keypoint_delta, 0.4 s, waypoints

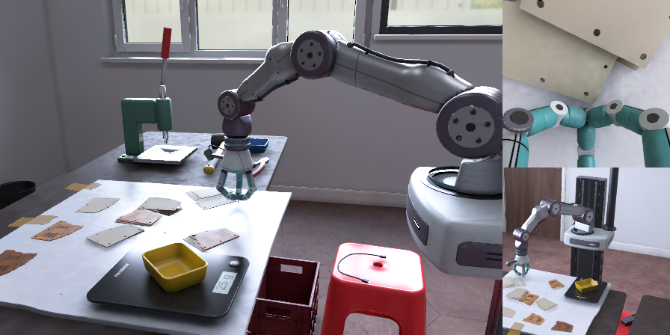R -34 379 951, 0 100 0, 91 0 42, 3, tips 0 -8 110, 7 4 110, -7 4 110. Camera 389, 0 30 95, 100 0 0

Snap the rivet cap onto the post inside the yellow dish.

R500504499505499502496499499t500502498i496498497m505496496
